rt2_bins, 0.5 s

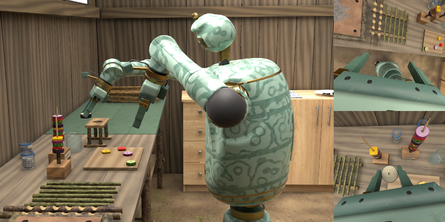R 643 -182 236, 53 17 -83, 31 -95 0, 43. L 350 285 327, 37 -23 -90, -8 -97 21, 110. Base. Camera 180 1533 586, 7 -98 -19, -100 -7 -1

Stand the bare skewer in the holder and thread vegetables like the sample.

0 165 180 158 129 129 143 163 128 128 128 128 128 128 0 128 128 128
